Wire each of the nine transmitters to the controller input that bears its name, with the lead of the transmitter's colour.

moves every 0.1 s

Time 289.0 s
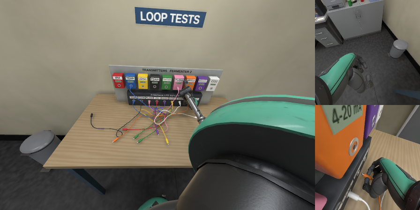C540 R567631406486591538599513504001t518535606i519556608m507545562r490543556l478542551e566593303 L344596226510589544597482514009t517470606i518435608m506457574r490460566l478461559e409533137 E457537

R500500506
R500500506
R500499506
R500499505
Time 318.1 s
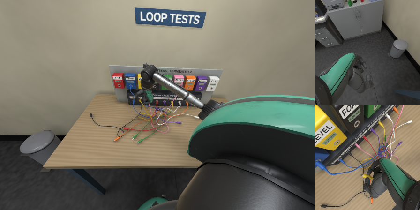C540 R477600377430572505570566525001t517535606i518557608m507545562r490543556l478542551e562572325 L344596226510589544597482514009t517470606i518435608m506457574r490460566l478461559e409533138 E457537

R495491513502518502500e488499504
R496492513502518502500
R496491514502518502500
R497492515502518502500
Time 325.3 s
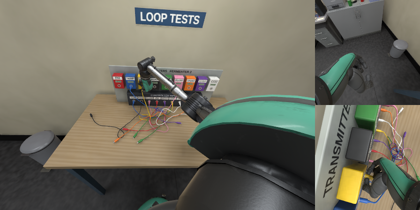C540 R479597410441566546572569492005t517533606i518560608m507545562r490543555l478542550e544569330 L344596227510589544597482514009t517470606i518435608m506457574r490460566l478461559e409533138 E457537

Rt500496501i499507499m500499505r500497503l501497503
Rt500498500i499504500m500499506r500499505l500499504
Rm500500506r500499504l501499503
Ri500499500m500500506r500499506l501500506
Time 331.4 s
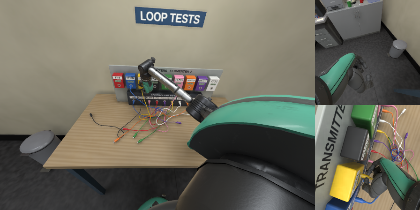C540 R479597407439564547572569498003t519534607i519557608m507545564r490543557l478542552e549570329 L347596223510589544598483511010t517471606i518435608m506457575r490460566l478461559e413532134 E457537

Rt500497500i500502500 L526518462502509505500t500502500
Rt500497501i499503500 L528523458503509505500
R501498499t500495500i499507500m500499501r500499501l500499501 L528525458503509505500
R505493493t499498500m500499505r500498503l500498504 L528527458503509504500e532486486
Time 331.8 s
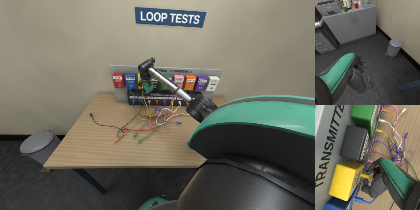C540 R479597407439564546572569499009t519529607i518561608m507545564r490543557l478541552e549570329 L358605207509588546600491498012t517472606i518434608m506456575r490460566l478461559e428524125 E457537

R512487486500499499500m500500506r500497504l500499503 L527527459503509504500
R519483478500494496500t499501500m500500506r500499506 L527527459503509504500
R524483473500489493500t499501500m500500505l501498503 L527527460503508504500
R523487474500485491500m500499504r500500504l501498503 L524524465503507503500
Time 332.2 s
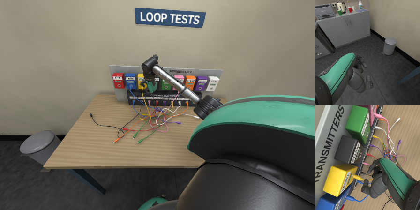C540 R485592400439566543574567503011t518529607i518565608m507544570r490540562l478540555e559569328 L368616192510587549599496486012t517472606i518434608m506456575r490460566l478461559e437519122 E457537

R520492478500484490500l501499503 L520520471502505502500
R517497482500483490500r500500502 L515516478501503501500
R516499484501483491500m500500501 L510511485
R515500484502483491500l500500501e526485495 L505505491
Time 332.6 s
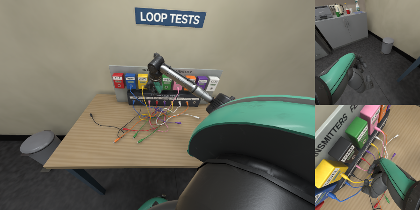C540 R494590390440575528580555524010t518529607i518565608m507543574r490540566l479539558e570564326 L376624180511586551598499480012t517472606i518434608m506456575r490460566l478461559e439518122 E457537

R515501485503484491500e525483495 L502501497
R514503486503484491500e524482494
R513503486503483492500l500501501 L500500501
R513504486504483492500
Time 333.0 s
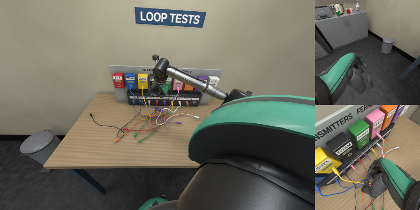C540 R500590383444581518578543545010t518529607i518565608m507543574r490540566l479539559e580556324 L377624179511586550598499480012t517472606i518434608m506456575r490460566l478461559e439518122 E457537

R513505486504484492500
R512505487505484492500
R512505486505484493500
R512506486506483493500
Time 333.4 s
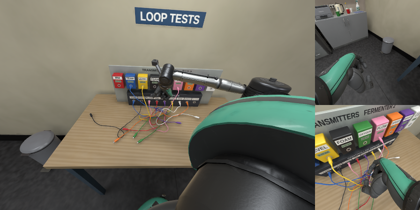C540 R505593378450586512569530566010t518529607i518565608m507543574r490540566l479539560e590540320 L377624179511586550598499480012t517472606i518434608m506456575r490460566l478461559e439518122 E457537

R512506485506484494500
R511506487505486495500
R510505490504489496500
R510505491503492497500
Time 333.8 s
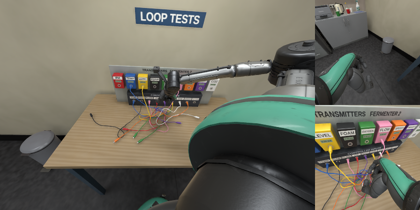C540 R510595372455589510556519581010t518529607i518565608m507543574r490540566l479539560e591517316 L377624179511586550598499480012t517472606i518434608m506456575r490460566l478461559e439518122 E457537

R509504492
R506503494500498499500
R502501498500499500500
hold
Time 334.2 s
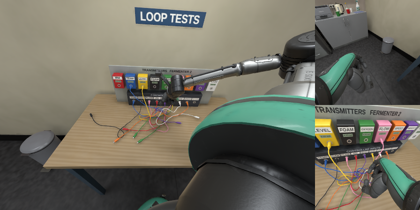C540 R513597370456589509552517583010t518529607i518565608m507543574r490540566l479539560e591512314 L377624179511586550598499480012t517472606i518434608m506456575r490460566l478461559e439518122 E457537

hold
hold
B499497494
B497492483
B494486469
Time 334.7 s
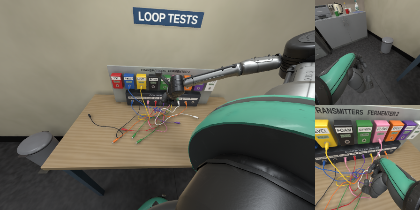C540 R513596370456589509552517583010t518529607i518565608m507543574r490540566l479539560e592513314 L377624179511586551598499480012t517472606i518434608m506456575r490460566l478461559e440518122 E457537

B491480458
B489475447
B488472438
B486469430
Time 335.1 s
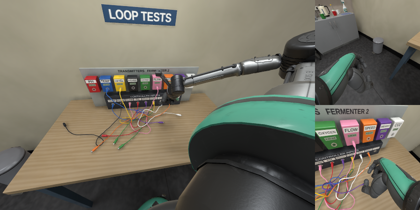C540 R513597370456589509552518583010t518529607i518565608m507543574r490540566l479539560e591513314 L377624179511586550598499480012t517472606i518434608m506456575r490460566l478461559e439518122 E457537

B484466425
B483464422
B483464420
B483464421
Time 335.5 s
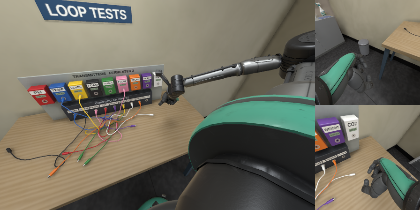C540 R513597370456589509552518583010t518529607i518565608m507543574r490540566l479539560e591512314 L377624179511586550598499480012t517472606i518434608m506456575r490460566l478461559e439518122 E457537

B484465423
B485468429
B487471435
B489475444
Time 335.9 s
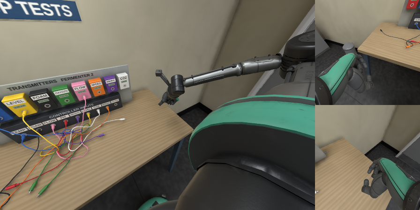C540 R512597370455589509552518583010t518529607i518565608m507543574r490540566l479539560e591512313 L377624179511586550598499480012t517472606i518434608m506456575r490460566l478461559e438518122 E457537

B491479454
B493484466
B496490479
B499496490
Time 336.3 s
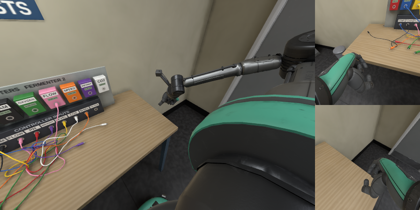C540 R512597370455589509552518583010t518529607i518565608m507543574r490540566l479539560e590512314 L377624179511586550598499480012t517472606i518434608m506456575r490460566l478461559e438518122 E457537

B501497492
B503492484
B505485470
B507479457
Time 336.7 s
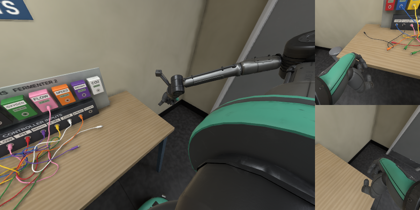C540 R513596370456589509552517584010t518529607i518565608m507543574r490540566l479539560e594513315 L377625180511585551598499480012t517472606i518434608m506456575r490460566l478461559e439518125 E457537

B508474447
B509470438
B510467430
B510464425
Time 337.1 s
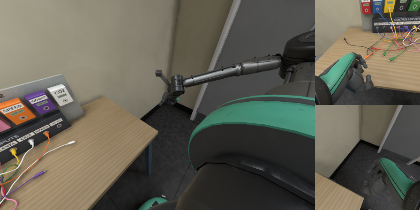C540 R513596370456589509552517583010t518529607i518565608m507543574r490540566l479539560e591513314 L377624179511586550598499480012t517472606i518434608m506456575r490460566l478461559e439518122 E457537

B510462422
B511462420
B511462421
B511464424
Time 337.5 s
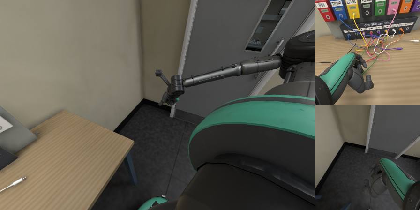C540 R513597370456589509552518583010t518529607i518565608m507543574r490540566l479539560e591512313 L377624179511586550598499480012t517472606i518434608m506456575r490460566l478461559e439518122 E457537

B510466430
B509470436
B508474446
B506479456
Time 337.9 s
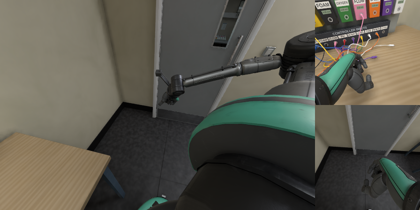C540 R512597370456589509552518583010t518529607i518565608m507543574r490540566l479539560e591512313 L377624179511586550598499480012t517472606i518434608m506456575r490460566l478461559e438518121 E457537

B505485468
B503491481
hold
hold
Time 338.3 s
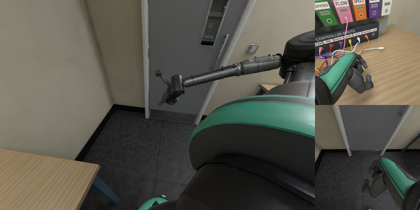C540 R512597370455589509552518583010t518529607i518565608m507543574r490540566l479539560e591512313 L377624179511586550598499480012t517472606i518434608m506456575r490460566l478461559e438518121 E457537

hold
hold
hold
hold
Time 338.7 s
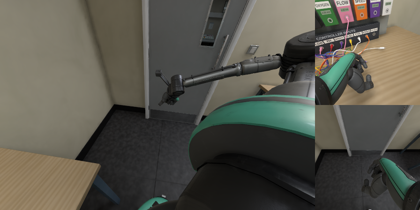C540 R513596370456589509552517583010t518529607i518565608m507543574r490540566l479539560e591513314 L377624179511586551598499480012t517472606i518434608m506456575r490460566l478461559e439518122 E457537

E509500
E528500
E557500
E588500
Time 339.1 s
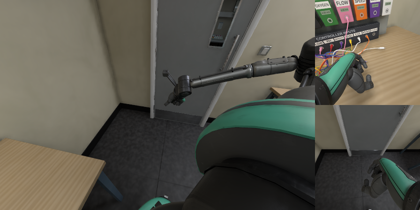C540 R526596368457589513560517578010t518529607i518565608m507543574r490540566l479539560e599512305 L373624191516586549596499471012t517472606i518434608m506456575r490460566l478461559e429518128 E463537

E617501
E640501
E657500
E666500
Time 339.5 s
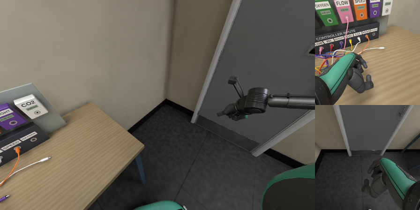C541 R585596344467589531588518544010t518529607i518565608m507543574r490540566l479539560e623512255 L370623250535586538574499432012t517472606i518434608m506456575r490460566l478461559e393517169 E488537

E667500
E659500
E643500
E620500
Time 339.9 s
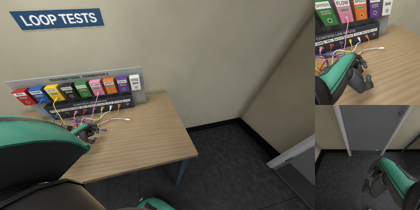C541 R640596263494589545596518478010t518529607i518565608m507543574r490540566l479539560e612512171 L415624329551586506513499401012t517472606i518434608m506456575r490460566l478461559e381517252 E528537

E592500
E559500
hold
hold
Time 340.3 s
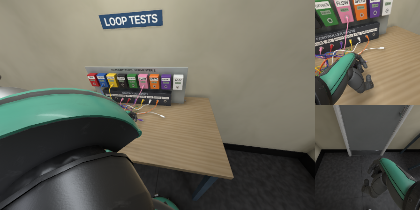C540 R643597207512589544580518443010t518529607i518565608m507543574r490540566l479539560e582513132 L460624354550586486474499403012t517472606i518434608m506456575r490460566l478461559e400518296 E551537

hold
hold
hold
hold
L501491505t500499501i500501500
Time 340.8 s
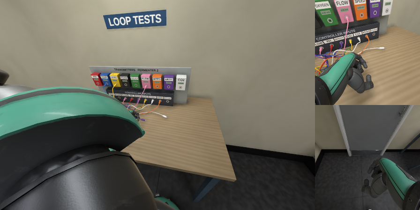C540 R643597205512589544579518442010t518529607i518565608m507543574r490540566l479539560e581513131 L462624355549586485473499404012t517472606i518434608m506456575r490460566l478461559e401518297 E552537

L502486513t500500501
L505497527t500499500
L508513538t500500499i500499500
L508522537
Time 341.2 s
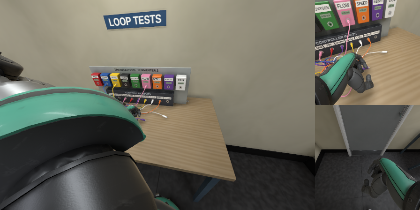C540 R643597206512589544579518442010t518529607i518565608m507543574r490540566l479539560e581513131 L464623365549586485473499404011t517472606i518435608m506456575r490460566l478461559e405517306 E552537

L505525529
L503522518
L502517509
L500509503
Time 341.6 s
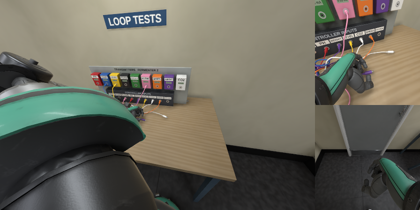C540 R643597205512589544579518442010t518529607i518565608m507543574r490540566l479539560e581513131 L466633373550586485473499404012t517472606i518434608m506456575r490460566l478461559e409525315 E552537

L500503501
hold
hold
L502502503501502500500t500499501i500502500
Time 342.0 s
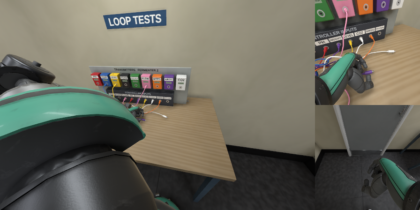C540 R643597205512589544579517442010t518529607i518565608m507543574r490540566l479539560e581513131 L466634374549586485473499404012t517472606i518434608m506456575r490460566l478461559e409526315 E552537

L504506505501504500500t500498500i500503499m500500499
L504510505500504500500i500501500
L503511503500503500500t500499500
L502512502500502500500m500500501
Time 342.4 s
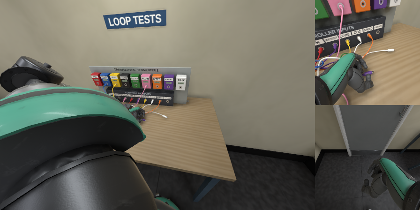C540 R643597205512589544579518442010t518529607i518565608m507543574r490540566l479539560e581513131 L467637375549586483468500405009t517470606i518435608m506457574r490460566l478461559e412529319 E552537

L501511501
L500508500
L499505500
L500503500
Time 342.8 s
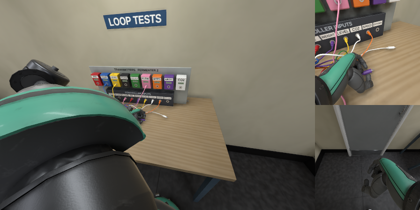C540 R643597205512589544579518442010t518529607i518565608m507543574r490540566l479539560e581513131 L467641376549586483467500406009t517470606i518435608m506457575r490460566l478461559e413531321 E552537

hold
hold
Lt500498501i500503500
Lt500495500i500505500
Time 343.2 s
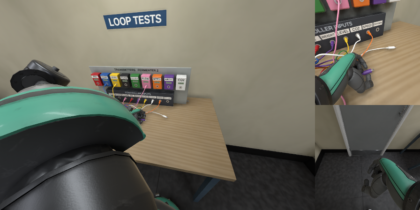C540 R643597205512589544579518442010t518529607i518565608m507543574r490540566l479539560e581513131 L467641376549586483467500406009t518470606i518435608m506457575r490460566l478461559e413532321 E552537

hold
Li501505500
Li501505500
Lt499504500i500505500
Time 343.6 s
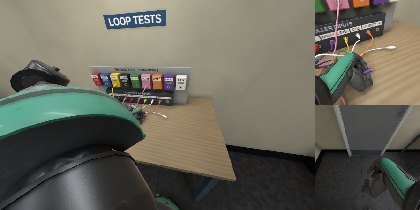C540 R643597205512589544579518442010t518529607i518565608m507543574r490540566l479539560e581513131 L467641376549586483467500406002t518466606i519441608m506457575r490460566l478461559e413532321 E552537

Lt500499499i500504498m500500499
L499501499t501490495i502510494m500500497r500500498l501500498
Lt502483492i503514491r500500497
Lm500500497l501500497
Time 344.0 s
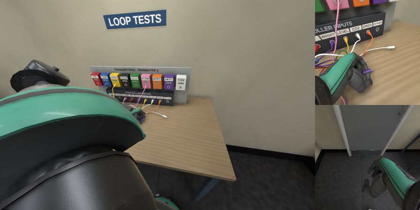C540 R643597205512589544579518442010t518529607i518565608m507543574r490540566l479539560e581513131 L467641375549586483467500406001t518466605i519444607m506457573r490460565l479461558e413532321 E552537

Lt501489496i502510495m500500497r500500497
Lt500493497i501507496m500500497r500500497l501500498
Li500508496m500500497r500500497l500500498
Lt501490496i500510495m500500497r500500497l500500498
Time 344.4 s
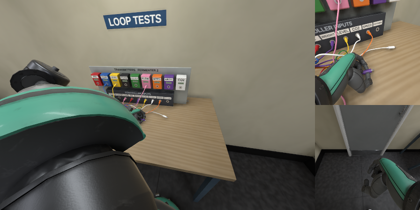C540 R643597205512589544579518442010t518529607i518565608m507543574r490540566l479539560e581513131 L467641375549586483467500406000t518465606i519443608m506457568r490460561l479461555e413532321 E552537

Lt501491496i502509495m500500497l500500498
L501499500t501489495i502510494m500500497r500499497l500499498
L505493499t501488494i502512493m500500497l500499498
L512484499t501492496i501508495l500499498
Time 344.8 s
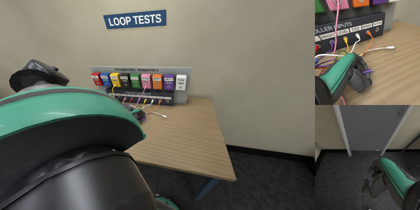C540 R643597205512589544579517442010t518529607i518565608m507543574r490540566l479539560e581513131 L468640375548586483467500406000t517465606i520444608m506456565r490459557l479460552e413531320 E552537

L521474499498498501500i500508496m500499498r499499499
L529468498496495501500l500499499
L534467499493491502500t502490495i502510495m500499499r499499499
L536469500491487503500t502488494i502511493r500498499
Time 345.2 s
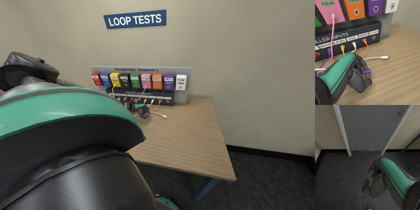C540 R643597205512589544579517442010t518529607i518565608m507543574r490540566l479539560e581513131 L479628375548586482474494404001t517465606i518444608m506455563r490458556l478459551e412525318 E552537

L535473500490485503500t502487493i503513492
L534476500489485502500t502485492i503514491
L531479501489484501500t503483491i504516490
L529482501489484501500t503482490i504517489
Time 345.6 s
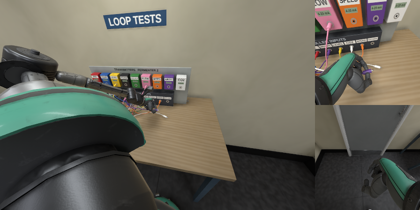C540 R643597205512589544579517442010t518529607i518565608m507543574r490540566l479539560e581513131 L491619375549585480494480402000t517465606i519444608m506455562r490457556l478458551e414522319 E552537

L528483501490483500500
L527484501490483499500
L526485502491482499500
L525486502492482499500
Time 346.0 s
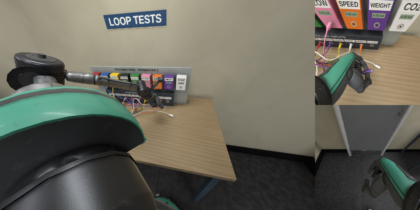C540 R643597205512589544579517442010t518529607i518565608m507543574r490540566l479539560e581513131 L503611376554582481521465409000t516464606i518443608m506455562r490457556l478458551e416527323 E552537

L523487502493482499500
L521487502494481498500
L520487502496481498500
L519488502497481499500
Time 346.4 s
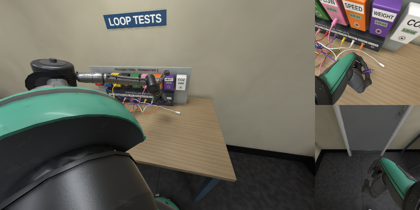C540 R643597205512589543579517442010t518529607i518565608m507543574r490540566l479539560e581513131 L512606378560579490543457421000t516464606i518443608m506455562r490457556l478458551e420531327 E552537

L518488502498480500500
L517489503498480501500
L515490503499480501500
L513490503501480502500
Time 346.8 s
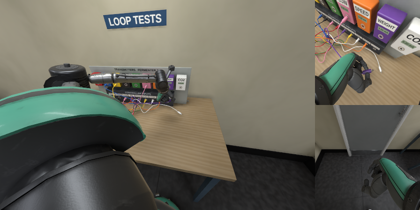C540 R643597205512589543579517442010t518529607i518565608m507543574r490540566l479539560e581513131 L517602379560580504564456437000t516464606i518443608m506455562r490456556l478458551e427537332 E552537

L511490504501480503500
L509491505501480504500
L506491506502480505500
L504492507502481506500
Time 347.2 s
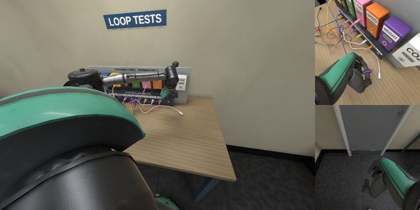C540 R643597205512589543579517442010t518529607i518565608m507543574r490540566l479539560e581513131 L520598382554582520579460454000t516464606i518443608m506455562r490456556l478458551e435543336 E552537

L502493508501481506500
L499494509501481506500
L496496511501483506500
L493497512501486505500
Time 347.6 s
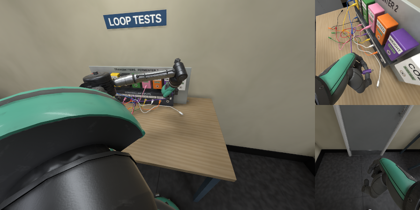C540 R643597205512589543579517442010t518529607i518565608m507543574r490540566l479539560e581513131 L518595387538586535592468478000t516464606i518443608m506455562r490456556l478458551e444548339 E552537

L491499512501491503500
L491500512500496502500
L494501508
hold
